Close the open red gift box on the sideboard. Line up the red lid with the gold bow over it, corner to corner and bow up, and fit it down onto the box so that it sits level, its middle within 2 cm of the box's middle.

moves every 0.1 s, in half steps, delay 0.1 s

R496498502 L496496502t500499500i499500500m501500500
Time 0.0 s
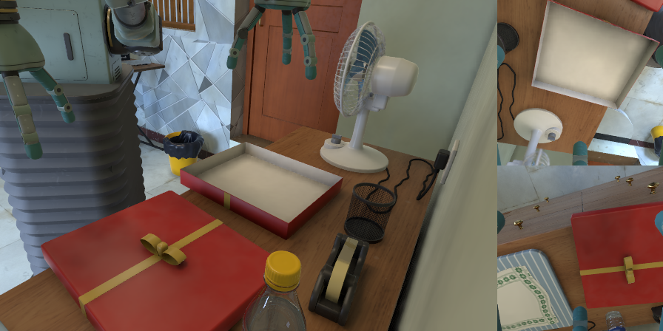C526 R421546361500600500598500518142t500418647i571541647m429541647e352493370 L517522401500600500402500482142t500582647i571459647m429459647e452485391

R496498495 L491504495500502500500t500491500i492505500m508505500
R490498485 L481516485500506500500t500488500i490506500m510506500
R484498468 L473528475497518499500t500489500i490506500m510506500
R477498449 L466536467496530500500t500492500i491505500m509505500
R471496432 L464536466494540501500t500494500i490506500m510506500
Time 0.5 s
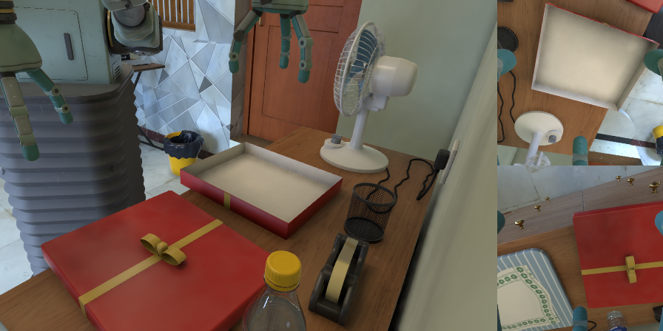C526 R421546360500600500598500518142t500418647i571541647m429541647e351493370 L516524399500600500401500485125t500571647i561465647m439465647e450487390

R469496422 L464536466495548503500t500495500i490506500m510506500
R466496416 L467534469495552503500t500495500i490505500m510505500
R465496415 L468532471493552503500t500493500i490506500m510506500
R466498416 L468532471493554503500t500492500i490506500m510506500
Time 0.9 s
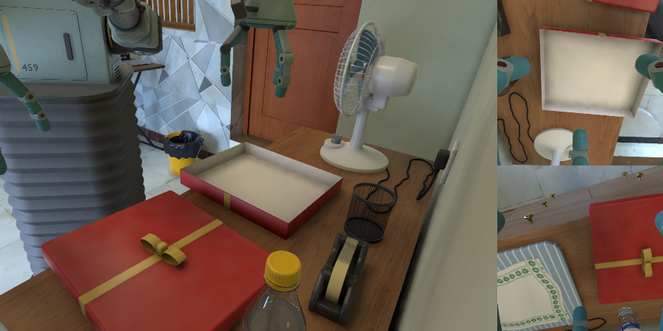C526 R417546348500600501598500518142t500418647i571541647m429541647e350493370 L510530393499600497400499508104t500564647i550471647m450471647e444490388

R468498420 L470532470493554503500t500492500i490506500m510506500
R471498432 L470530470493554503500t500492500i490506500m510506500
R477498447 L470532470495552503500t500491500i490506500m510506500e477500498
R483498466 L468530471495552504500t500491500i489506500m511506500e479500499
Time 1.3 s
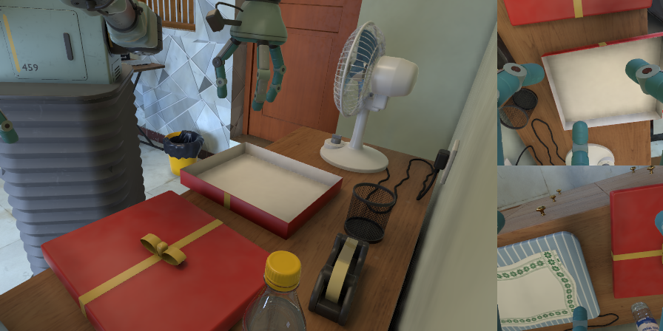C526 R412546335500600501598500518142t500418647i571541647m429541647e351493370 L506535388496600495407498536080t500554647i539478647m461478647e440491387

L468530471495552504500t500490500i489506500m511506500e482498500
R492498493 L468530471495554504500t500488500i495503500m505503500
L470532470495554504500t500488500i495503500m505503500
L470532470496554506500t500487500
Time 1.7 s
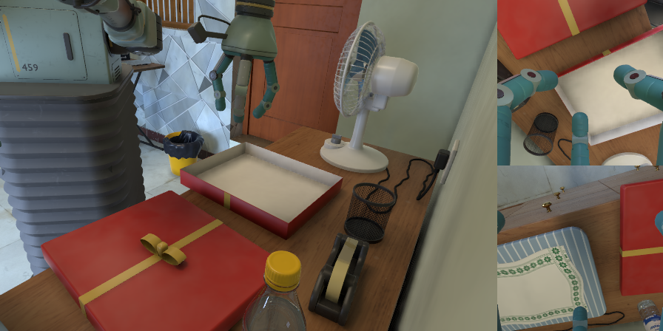C526 R410546331500600501598500518142t500418647i571541647m429541647e352494370 L502541384491599494420497560054t500542647i527484647m473484647e437490388

L470532470496552506500t500497499i494504498m506504498
L470532470497552508500t500489496i483510493m517510493
L470532470496552506500t500496499i496502499m504502499
L469532468497554508500t500488497i490506496m510506496
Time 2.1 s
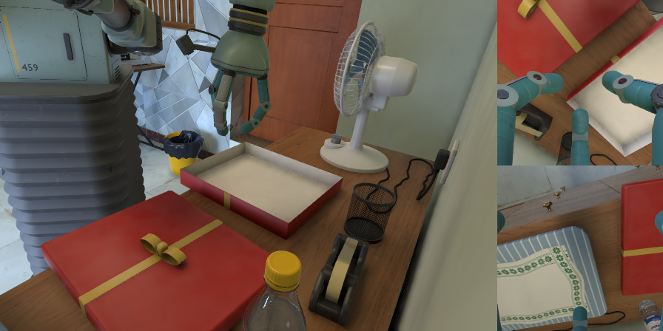C526 R410546330500600500598500518142t500418647i571541647m429541647e352494370 L497546379487599495440496580037t500531646i521488645m479488645e435490387

L469532468498554505500t500501502i509495503m491495503
L469532468499554507500
L469532468499554507500
L470532470499552507500
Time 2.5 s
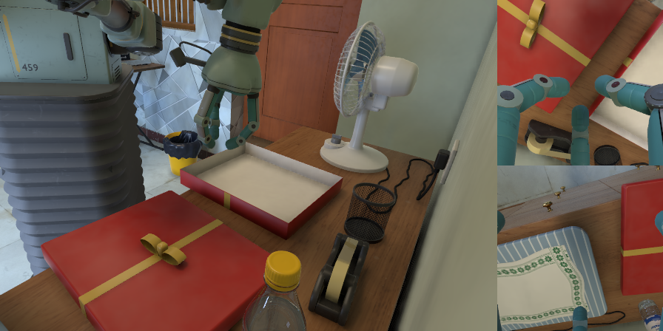C526 R410546331500600500598500518142t500418647i571541647m429541647e352494370 L493551374482598499465495594032t500526646i520489645m480489645e434491387

L470532470499552507500
L470532470501552506500e501510497
L469532468501554506500
L469532468501554506500
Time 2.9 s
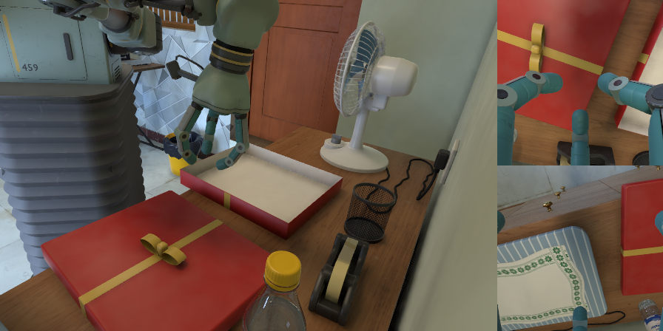C526 R410546330500600500598500518142t500418647i571541647m429541647e352494370 L489557369479598504492494600039t500528647i524486646m476486646e434493387

L469532468501554506500
L468532471503554505500
L470532470503552505500
L470532470505552506500
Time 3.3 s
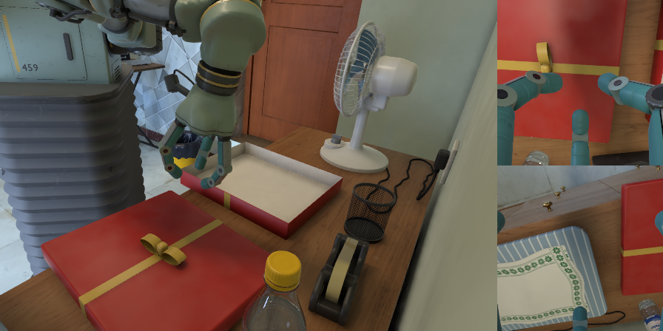C526 R410546330500600500598500518142t500418647i571541647m429541647e352494370 L484562364478597512521493598040t500528647i524486646m476486646e433494386

L470534470505552506500
L469536468504554505500
L466540467504554505500
L462550463503548505500
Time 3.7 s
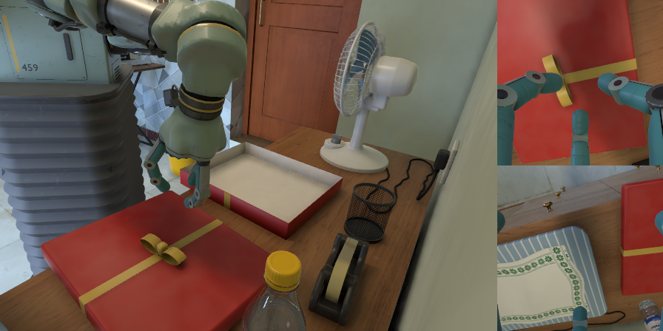C526 R410546330500600500598500518142t500418647i571541647m429541647e352494370 L480568360479596520547492588040t500528647i524486646m476486646e433498385

L456566459504538503500
L459570460501524502500
L465566468
L477546480
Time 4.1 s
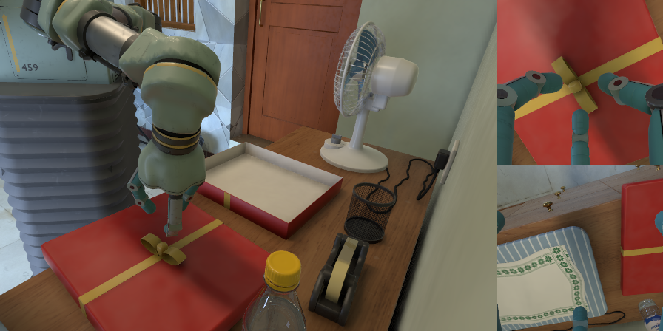C526 R410546330500600500598500518142t500418647i571541647m429541647e352494370 L474577353483595527566491575040t500528647i524486646m476486646e433505384

L487526491
R498496505 Le511508499
L496500502500500500500
hold
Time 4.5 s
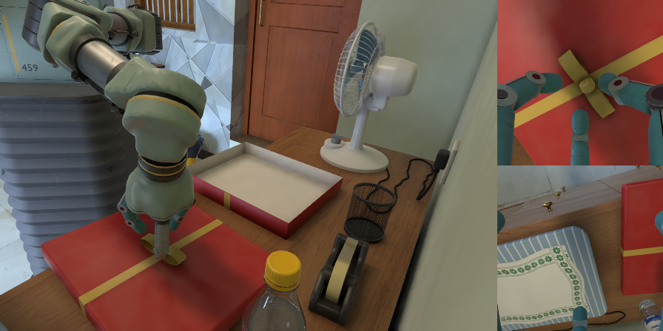C526 R410546330500600500598500518142t500418647i571541647m429541647e352494370 L472583351483595527567491573040t500528647i524486646m476486646e432510383

L499496503
hold
hold
hold
hold
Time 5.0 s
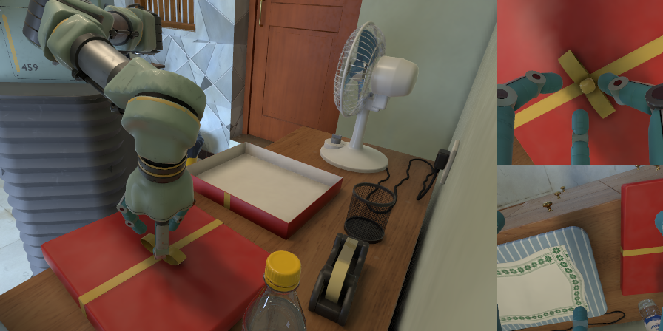C526 R410546331500600500598500518142t500418647i571541647m429541647e352494370 L472583351483595527567491573040t500528647i524486646m476486646e433509383

R496496506 L497494504
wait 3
L497496504
R497498504
hold
L497498504
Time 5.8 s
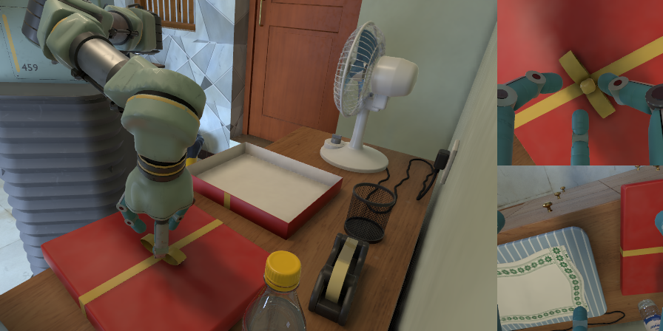C526 R410546331500600500598500518142t500418647i571541647m429541647e352493370 L471583351483595527567491573040t500528647i524486646m476486646e433509383

L499512503
L499528503
L501538502
L501540502
L501528502
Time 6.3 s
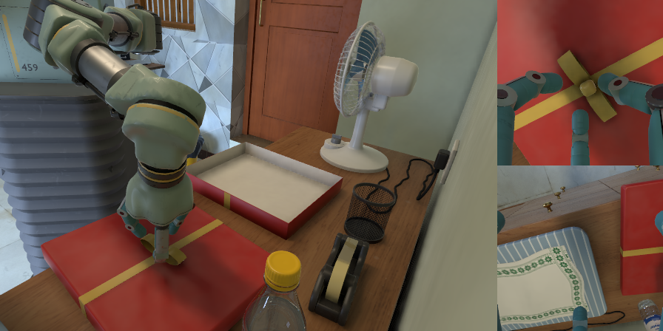C526 R410546331500600500598500518142t500418647i571541647m429541647e352493370 L471586351483595527567491573040t500528647i524486646m476486646e433511383

hold
L499504503
hold
hold
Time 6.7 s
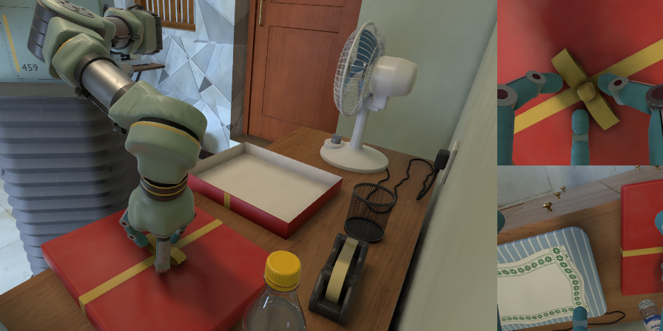C526 R410546331500600500598500518142t500418647i571541647m429541647e352493370 L472590350483595527567491573040t500528647i524486646m476486646e433514383

L499504503t500497500i498501501m502501501
L499508503t500495500i497502501m503502501
L499510503t500495500i496502500m504502500
Lt500495500i495503500m504502500
Lt500495500i495503500m504502501
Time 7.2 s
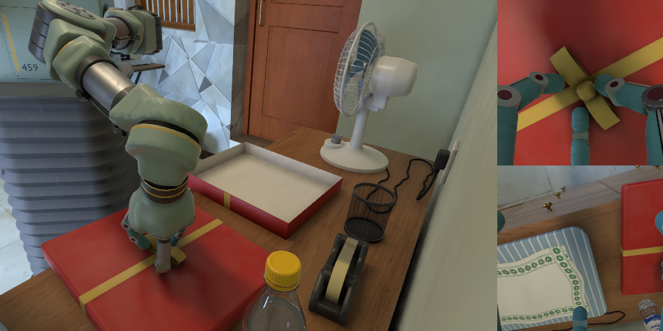C526 R410546331500600500598500518142t500418647i571541647m429541647e352493370 L472591350483595527567491573032t500524647i522488647m479488646e434515383

Lt500499500i495502500
Li495503500m503502501
Li494504499m503502500
Lm503502500
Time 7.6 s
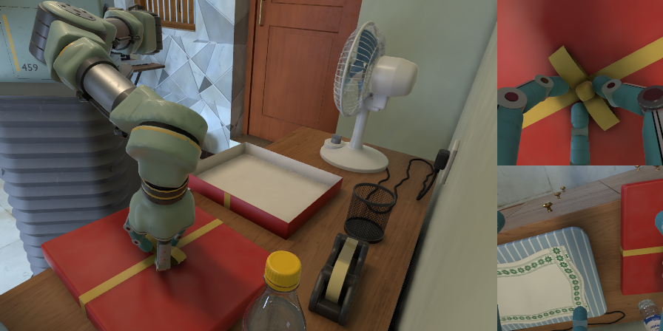C526 R410546331500600500598500518142t500418647i571541647m429541647e352493370 L472591350483595527567491573024t500522647i517489647m485491646e434515383

Li494504499m503502500
Lm503502501
Li495504500m503502501
Li495505499m503502500
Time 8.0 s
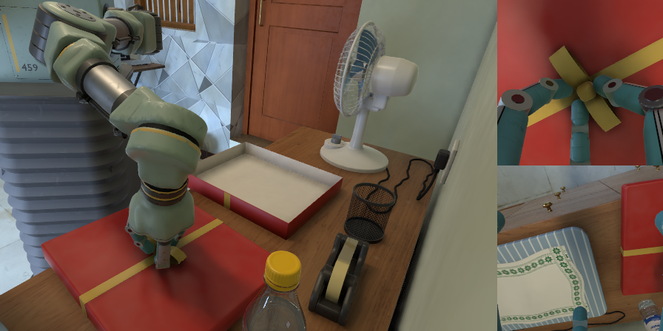C526 R410546331500600500598500518142t500418647i571541647m429541647e352494370 L472591350483595527567491573019t500523647i513491647m488493646e434515383

Li495505499m499500500
Li494505499m499499500
Lt500499499i494505499
Lt500498499i497503498m501500500
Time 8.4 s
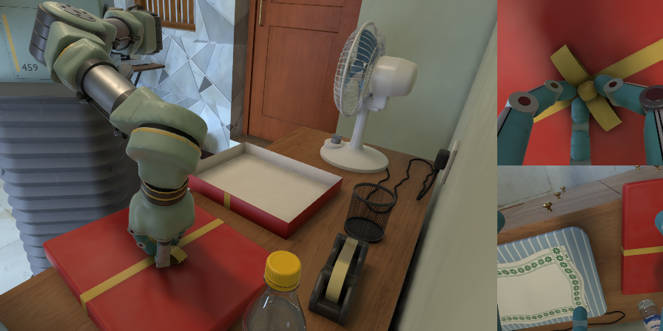C526 R410546331500600500598500518142t500418647i571541647m429541647e352493370 L472591350483595527567491573016t500524647i509493648m490494646e434515383

Lt500492497i492507494m508504496
Lt500486495i485511489m514508492
L497496504t500482492i482513486m518510488
L497486504t500485494i487510490m514508491
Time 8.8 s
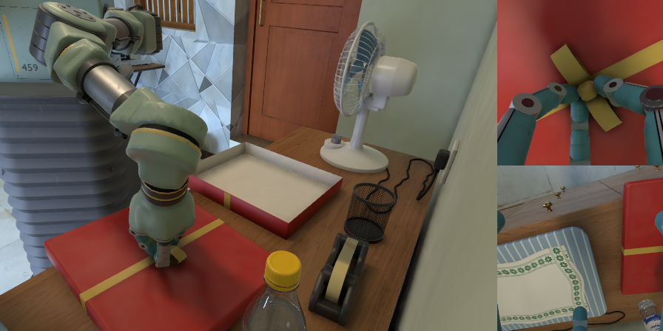C526 R410546331500600500598500518142t500418647i571541647m429541647e352493370 L472592350483595527567491573010t500523647i504495646m492495645e434515383

L497476504t500488495i490509492m512507492
L499456503t500489495i491508493m511507493
L499440503
L499426503
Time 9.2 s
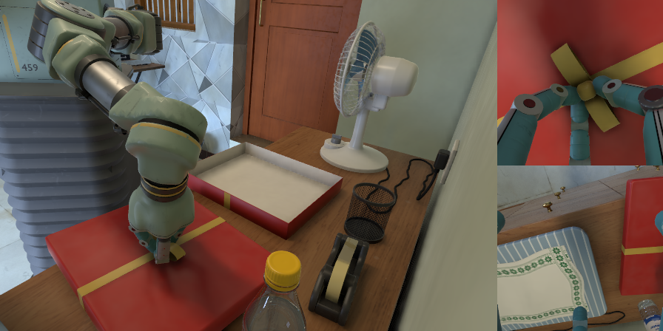C526 R410546331500600500598500518142t500418647i571541647m429541647e352493370 L472589351483595527567491573009t500522647i503495645m492495645e433514383

L497422504
L497430504
L497444504
L497464504
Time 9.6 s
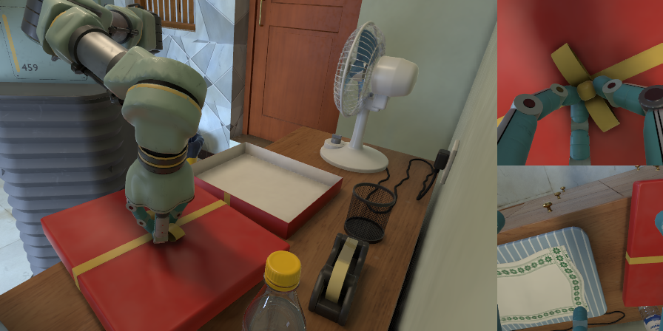C526 R410546331500600500598500518142t500418647i571541647m429541647e352493370 L472578351483595527567491573009t500522646i504495645m492495645e432507384

hold
hold
hold
hold
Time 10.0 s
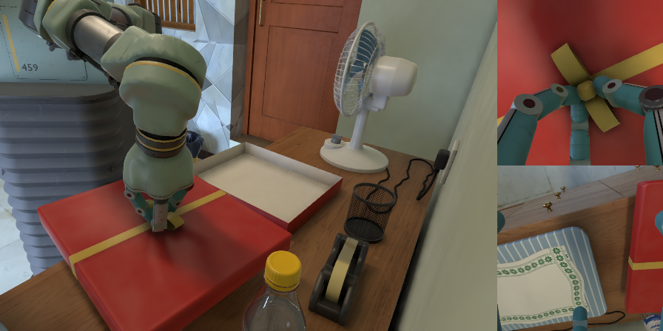C526 R410546331500600500598500518142t500418647i571541647m429541647e352493370 L472574351483595527567491573009t500522646i504495645m492495645e432504384

L507496514
L517494532
L532492558e504482503
L545490580499498498500e504472505
L558490603499496498500e507470505
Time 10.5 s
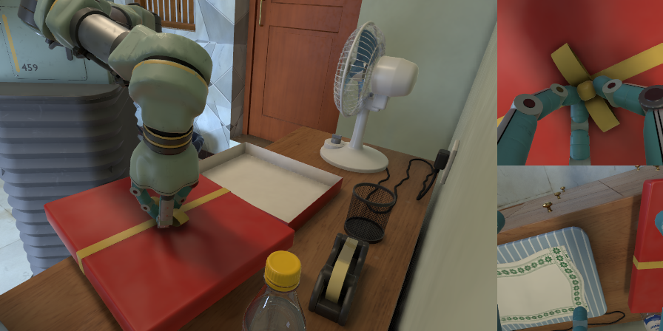C526 R410546331500600500598500518142t500418647i571541647m429541647e352493370 L474574354483595527567491573009t500522646i504495645m492495645e432503384

L568490618501494497500e514472506
L572492627501494497500
L576492630503494496500t500488495i490509492m512507492
L577494632501494497500t500486494i488510491m514508491
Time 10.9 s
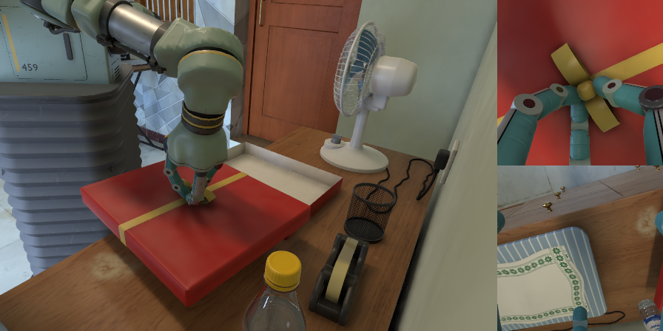C526 R410546331500600500598500518142t500418647i571541647m429541647e352493370 L484573370483595526565491575009t500522646i504495645m492495645e433498385

L577496632503494496500t500489495i491508493m511507493
L575498633501494497500
L575498633503494496500e569488509
L575498633500492496500
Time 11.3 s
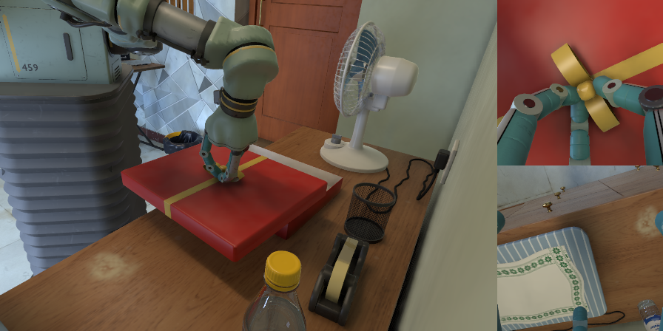C526 R410546331500600500598500518142t500418647i571541647m429541647e352494370 L496573389483595526563490577009t500522646i504495645m492495645e439495386

L574500631
L570502622501494497500
L562504610501496497500
L549502587
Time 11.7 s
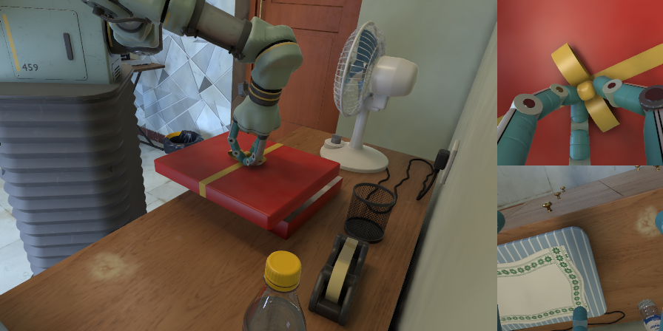C526 R410546331500600500598500518142t500418647i571541647m429541647e352493370 L508573409484595525560489579009t500522646i504495645m492495645e451493388

L536500565501498497500
L519500540
L508498521
L503498510502500499500
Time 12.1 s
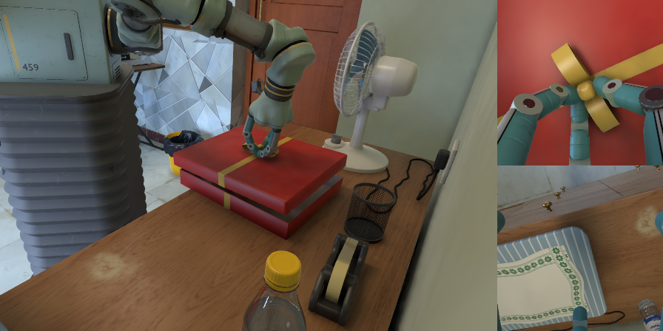C526 R410546331500600500598500518142t500418647i571541647m429541647e352494370 L515574420484595525559488580009t500522646i504495645m492495645e460493390

L500496504
hold
hold
L498506501
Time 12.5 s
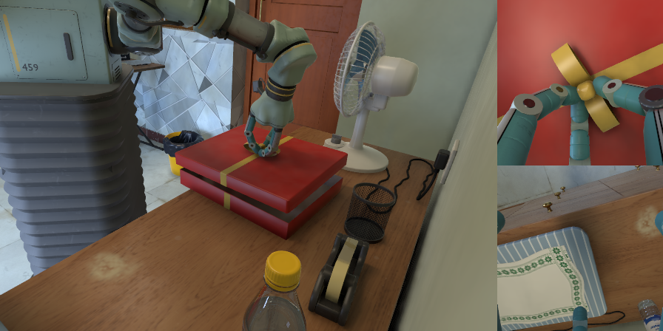C526 R410546331500600500598500518142t500418647i571541647m429541647e352494370 L515574421484595526559488580009t500522646i504495645m492495645e461493391

L496514502500498500500
L496522502
L499522503
L504520503
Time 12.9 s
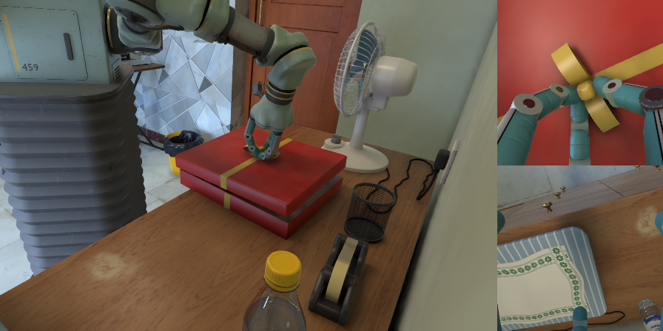C526 R410546331500600500598500518142t500418647i571541647m429541647e352494370 L515577421484595526558488580009t500522646i504495645m492495645e461495390

L508518503
L510514502
L511512504
L508514503498500501500
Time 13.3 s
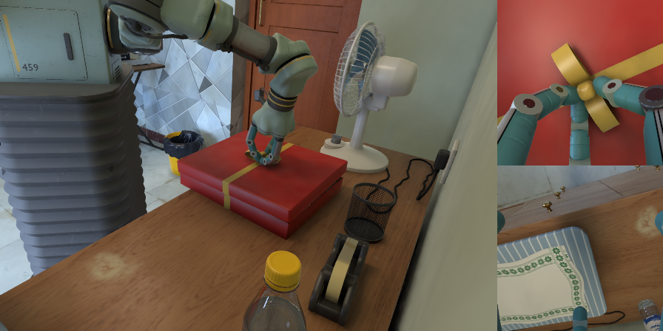C526 R410546331500600500598500518142t500418647i571541647m429541647e352494370 L516580421484595526558488581009t500522646i504495645m492495645e462497390

L504518503e517512503
L501524502497500504500
L499528503498500505500
L497530504497500508500
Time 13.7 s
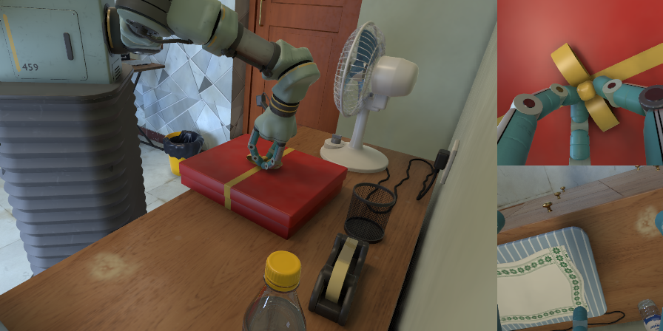C526 R410546331500600500598500518142t500418647i571541647m429541647e352493370 L517583421483595525558489581009t500522646i504495645m492495645e465499390

L496526502498500510500
L496518502
hold
hold
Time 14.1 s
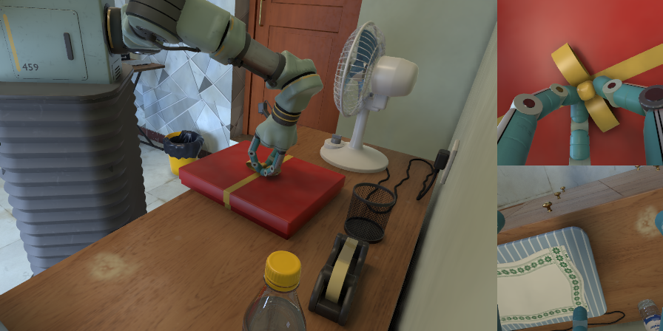C526 R410546331500600500598500518142t500418647i571541647m429541647e352493370 L517588422478594525558492581009t500522646i504495645m492495645e468501391

hold
Lt500491497i493506495m508505495
Lt500497499i498502498m503502498
Lt500501500i501500500m499500500
Lt500502500i502499500m498499500
Lt500503500i503499500m497498500
Lt500504500i504498500m497498500
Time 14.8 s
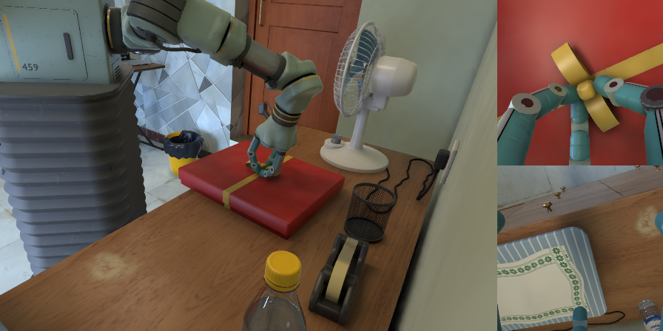C526 R410546331500600500598500518142t500418647i571541647m429541647e352493370 L517588422478594525558493581012t500524647i505494645m491494646e469502391

Lt500508500i516493501m487493501
Lt500505500m485492501
Lt500501500i513495501m483491502
Lt500495500m485492503
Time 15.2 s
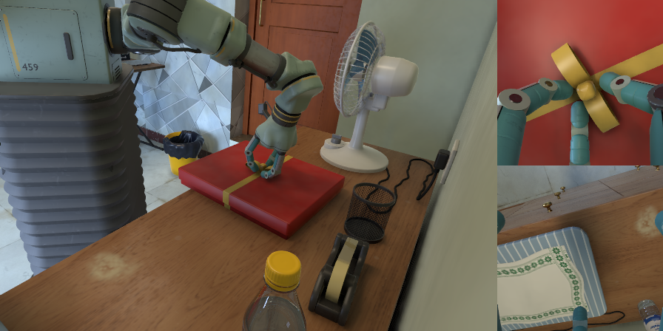C526 R410546331500600500598500518142t500418647i571541647m429541647e352493370 L517588422478594525558493581029t500531647i516489646m485491644e469501391

L498496501t500499500i507497501m482490503
L497486499t500501500m482490503
L497472499t500504500i505498500m481490503
L497442499t500511500i510494500m475486502
